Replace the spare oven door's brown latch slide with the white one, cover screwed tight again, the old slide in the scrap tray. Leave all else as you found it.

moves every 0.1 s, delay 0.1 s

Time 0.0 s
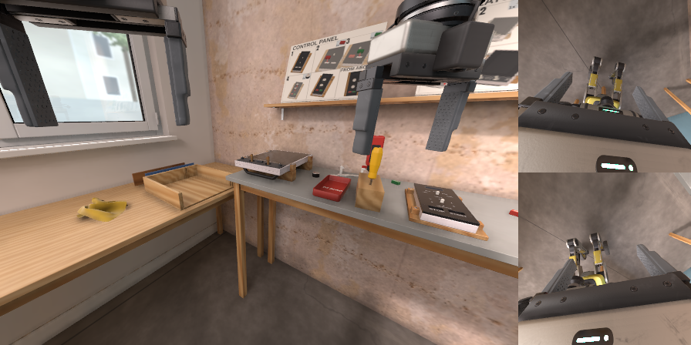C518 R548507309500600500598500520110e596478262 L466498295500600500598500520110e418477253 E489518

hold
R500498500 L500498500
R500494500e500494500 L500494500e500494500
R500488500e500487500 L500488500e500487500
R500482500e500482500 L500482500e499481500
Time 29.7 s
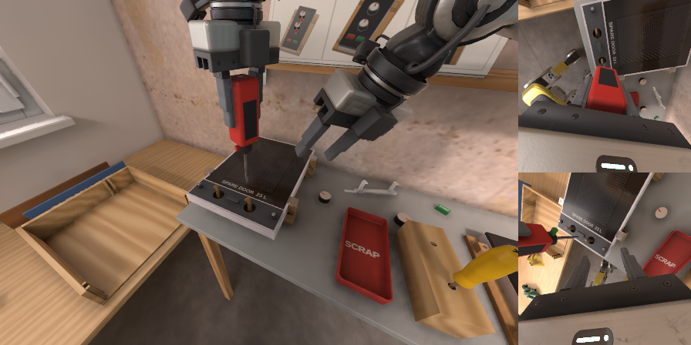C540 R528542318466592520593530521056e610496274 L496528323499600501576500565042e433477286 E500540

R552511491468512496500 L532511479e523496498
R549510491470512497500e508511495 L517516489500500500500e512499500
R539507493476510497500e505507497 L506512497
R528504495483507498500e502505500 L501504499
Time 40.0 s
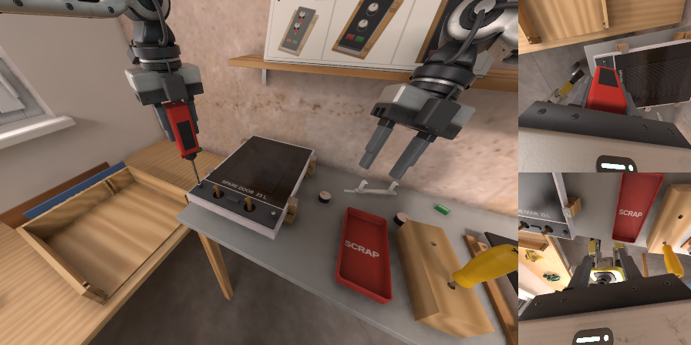C540 R555547313471592474595525483049e616503272 L459543339499600501576500565042e410488286 E500540

L499510501
hold
hold
hold
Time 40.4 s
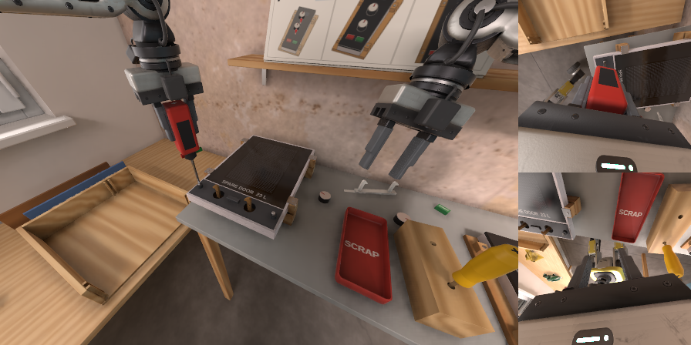C540 R555547313471592474595526483049e616503272 L459542339499600501576500564042e410488286 E500540

L500510501
hold
hold
L499510500
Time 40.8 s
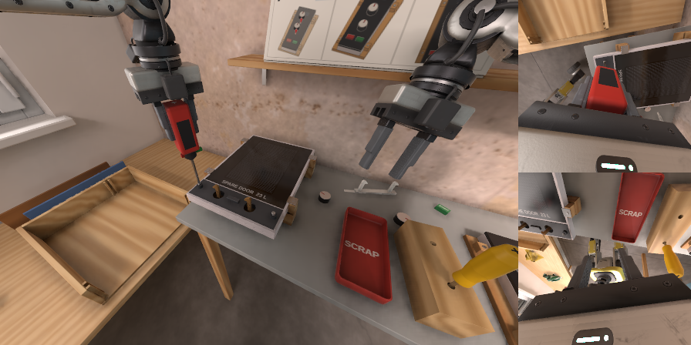C540 R555547313471592474595526483049e616503272 L459542339499600501576500564042e410488286 E500540

hold
hold
L500510501
hold
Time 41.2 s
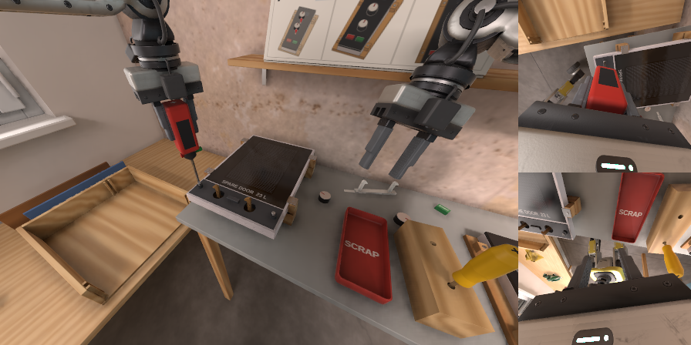C540 R555547313471592474595526483049e616503272 L459542339499600501576500564042e410488286 E500540

hold
hold
hold
hold
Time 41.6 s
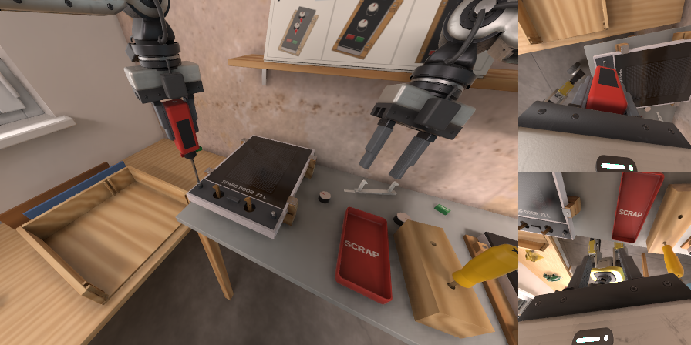C540 R555547313471592474595526483049e616503272 L459542339499600501576500564042e410488286 E500540

hold
L499510501
hold
hold
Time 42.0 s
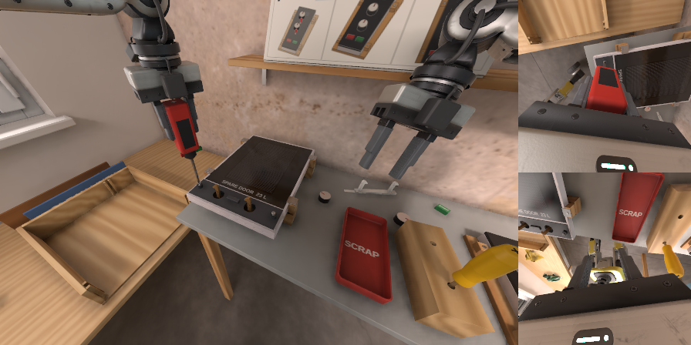C540 R555547313471592474595525483049e616503272 L459542339499600501576500564042e410488286 E500540

hold
L500510500
hold
hold
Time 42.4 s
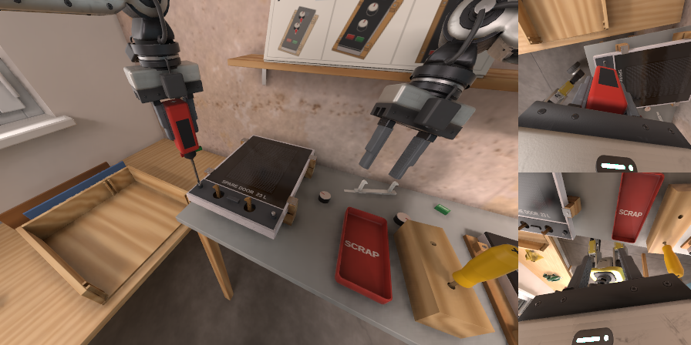C540 R555547313471592474595525483049e616503272 L459542339499600501576500564042e410488286 E500540

hold
hold
hold
R488504504501509498497 L500503500
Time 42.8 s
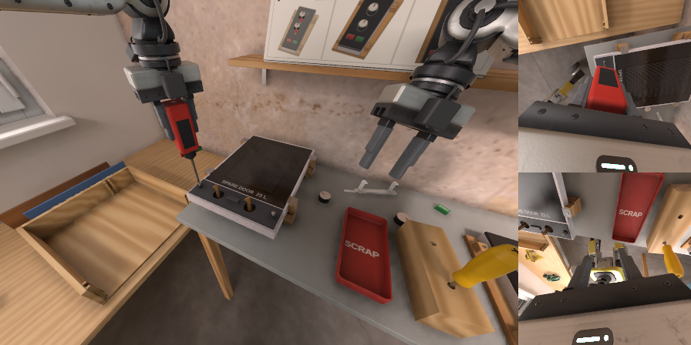C540 R555547313471592474595525483049e616503272 L459542339499600501576500565042e410488286 E500540

R474508507501519496500 L500495500
R459512510502530494492 L500485500
R450515512503538493484e477478516 L499476499
R445517512503542492500e466470520 L489473497
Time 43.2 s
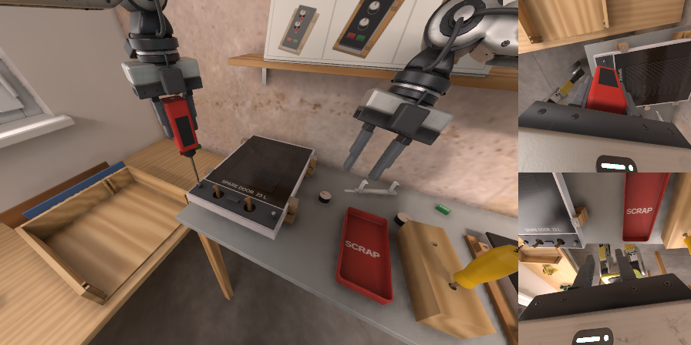C540 R545550315471594483589520460038e613500274 L459539339500600500576500565042e410487285 E500540

R444517513502543492500e454468524 L476475497
R444517512499543492500e443469526 L460484495
R444517511496543492500e433473525 L449492493
R444517510495544492500e426480522 L446496492499499500500
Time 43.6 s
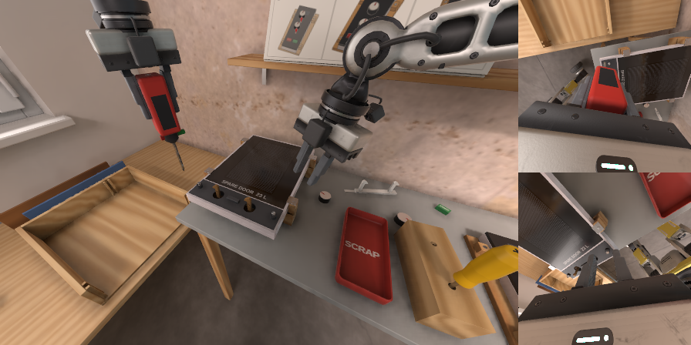C540 R521557321479598501551512415030e593487284 L449530338500600501576500565042e406486281 E500540

R445517510495544492500e423488518 L449497492
R446517509495543493500e422496513 L461498494
R448517508496540493500 L474498496
R458514507497532494500 L487499498
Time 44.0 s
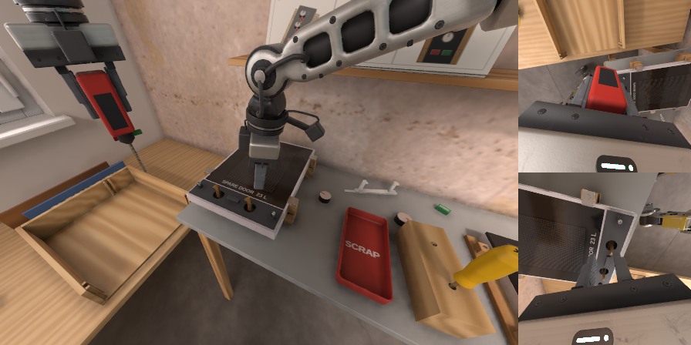C540 R501563324492600503498503400030e561482292 L430528335500600500576500565042e395490273 E500540

R470509505498523497500
R485504502499513499500
hold
hold
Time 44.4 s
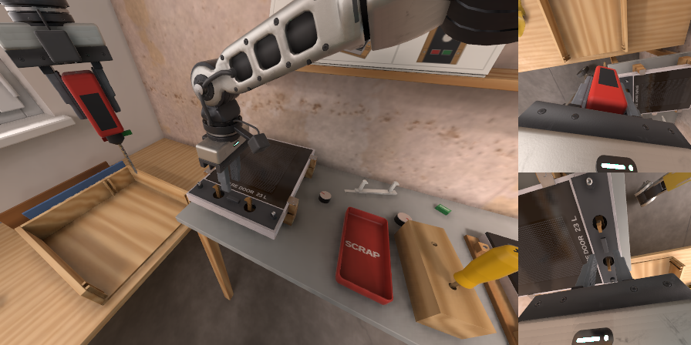C540 R484568327500600500455500411030e542486294 L425528334500600500576500565042e393491271 E500540

hold
hold
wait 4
R500509500e501507505
R500518500e502513510
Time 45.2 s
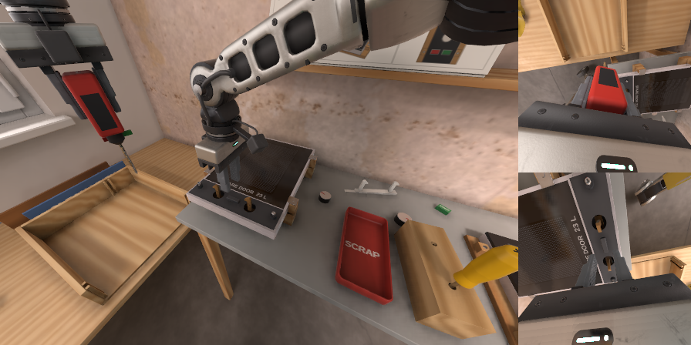C540 R484568327500600500455500411030e542486294 L425528334500600500576500565042e393491272 E500540

R501524500
R500524500
R500522499e499514508
R500518500e502515509
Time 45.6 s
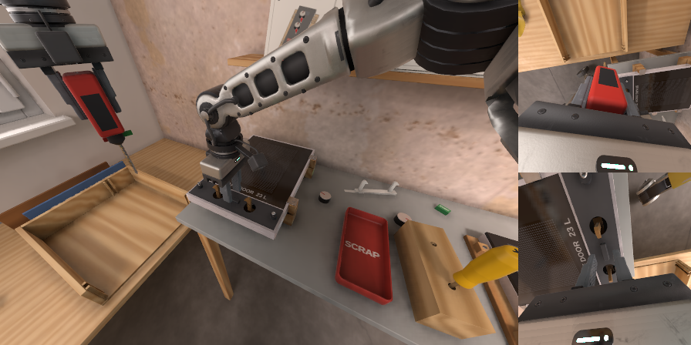C540 R484578327500600500455500411030e542491297 L425529334500600500576500565042e393491272 E500540

R501510500e503510506
R500503500500500500500
hold
hold
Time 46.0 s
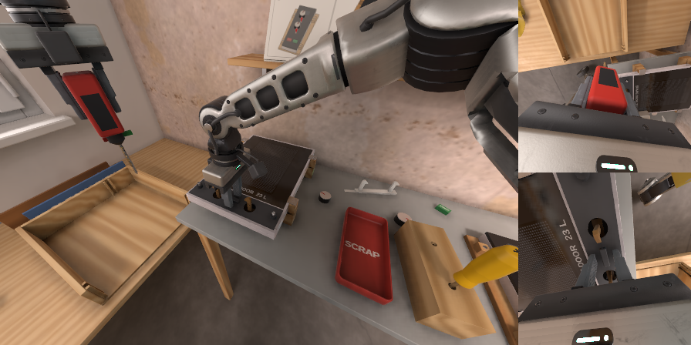C540 R484582327500600500455500411030e543495300 L425529334500600500576500565042e393491272 E500540

hold
hold
hold
R500500500500500500470
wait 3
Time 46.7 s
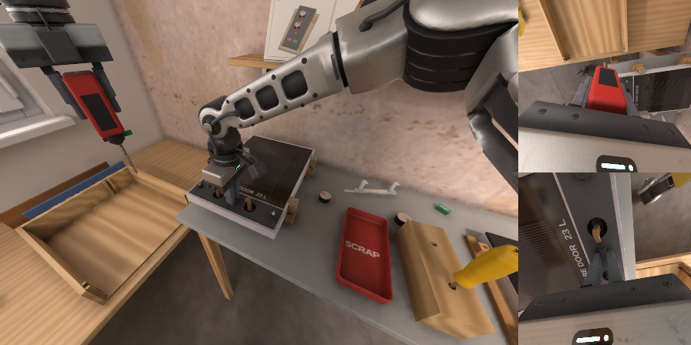C540 R484582327500600500455500411011e543495300 L425528334500600500576500565042e393491272 E500540

R500495499
R500485499
R500475500
R501469501
R504471508
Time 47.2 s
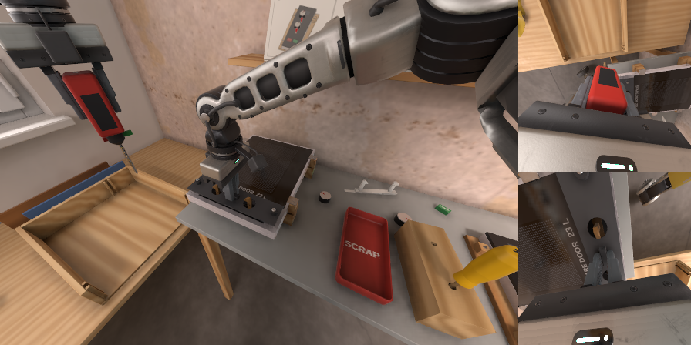C540 R484576327500600500455500411011e544493298 L425528334500600500576500565042e393491272 E500540

R510479519
R516489532
R520498543
R520508547
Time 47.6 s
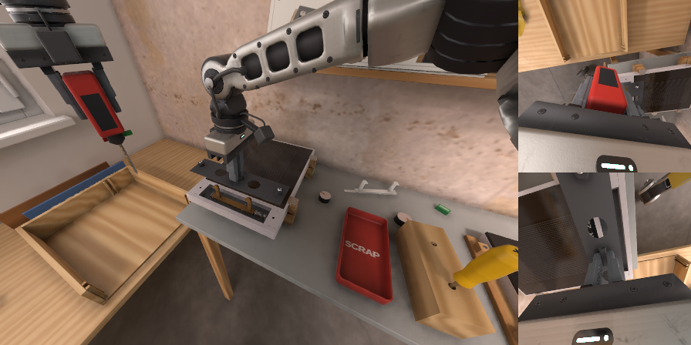C540 R488567335500600500455500411011e547492299 L425528334500600500576500565042e393491272 E500540

R518518546
R514521539
R510518529
R505511518
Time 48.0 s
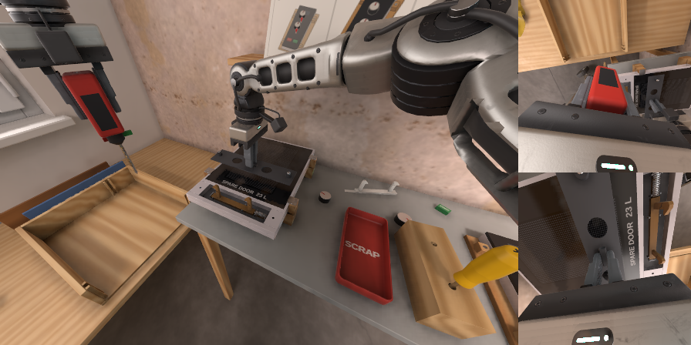C540 R496573353500600499455499411011e546504304 L425528334500600500576500565042e393491271 E500540

hold
hold
hold
R501500500
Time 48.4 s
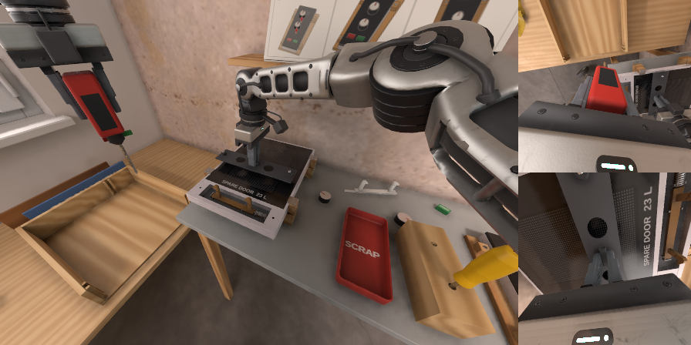C540 R497576358500600500455500411011e544508305 L425528334500600500576500565042e393491272 E500540

hold
hold
hold
R500506500
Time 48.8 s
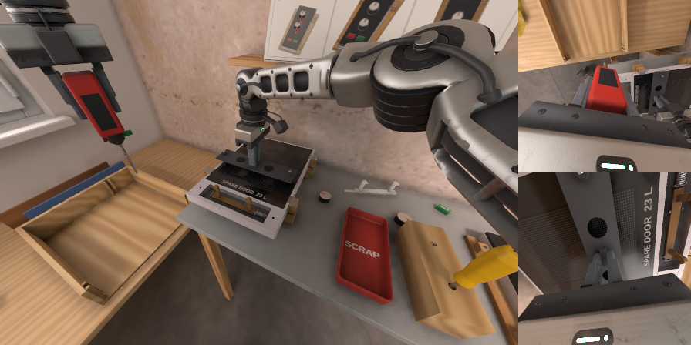C540 R497576358500600500455500411011e544508305 L425528334500600500576500565042e393491272 E500540

R500512500
R499515500
R499513500500500500513
R500508499
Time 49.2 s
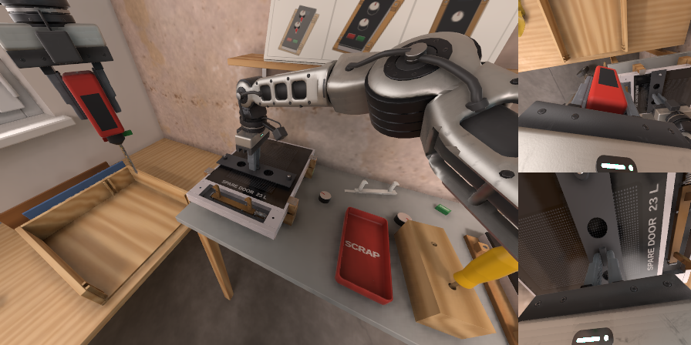C540 R497581358500600500455500411011e544510305 L425529334500600500576500565042e393491272 E500540

hold
hold
hold
hold
R500489498
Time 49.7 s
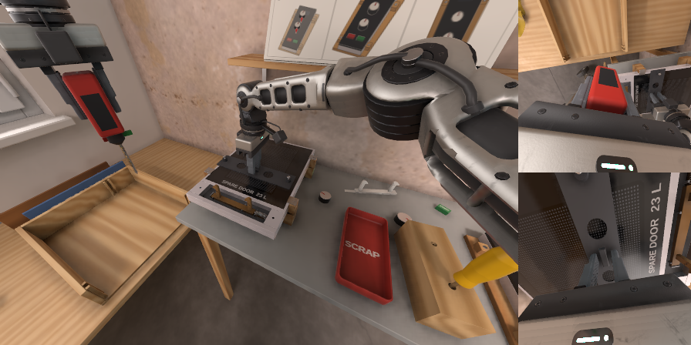C540 R497582358500600500455500411024e544511306 L425528334500600500576500565042e393491272 E500540

R501479492500500500497
R503476476
R505478459
R506481448
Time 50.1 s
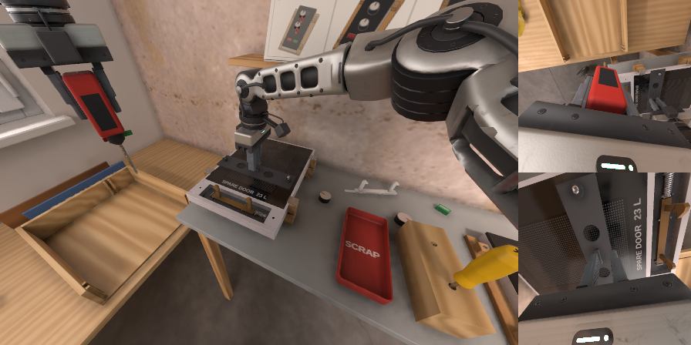C540 R498574351500600500455500411021e548504304 L425529334500600500576500565042e393491272 E500540

R507484442
R507491441
R507499443
R505509458
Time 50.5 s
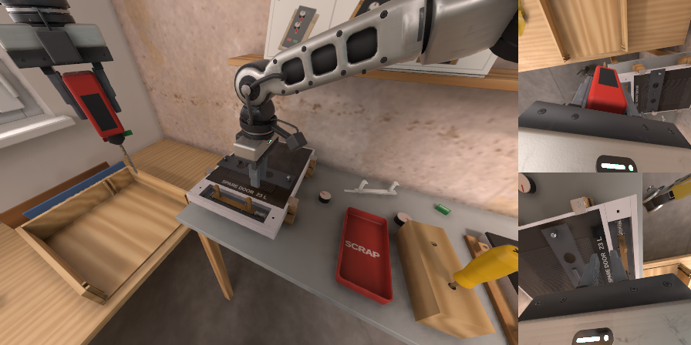C540 R501569327500600501455501411021e560489298 L425528334500600500576500565042e393491272 E500540

R503516477
R501514491
hold
R500501499
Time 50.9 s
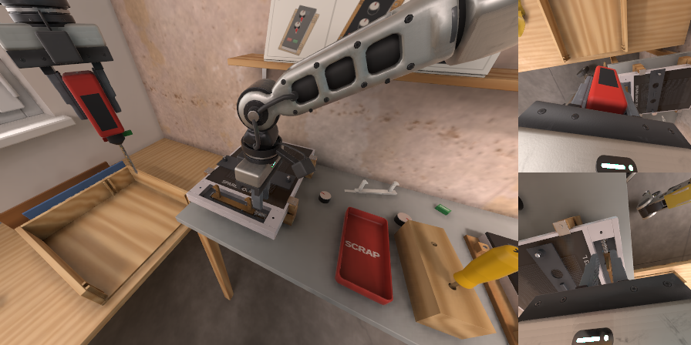C540 R502574318500600500455500411021e563487296 L425529334500600500576500565042e393491271 E500540

hold
hold
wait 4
R500508500
R500516500
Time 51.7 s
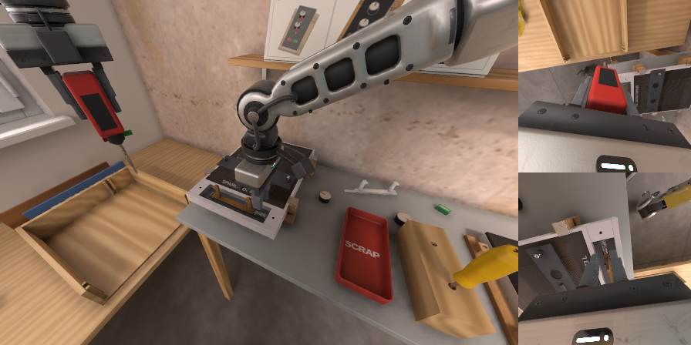C540 R502574318500600500455500411021e563487296 L425528334500600500576500565042e393491272 E500540

R500521499
R500521500
R501520500
R500515500
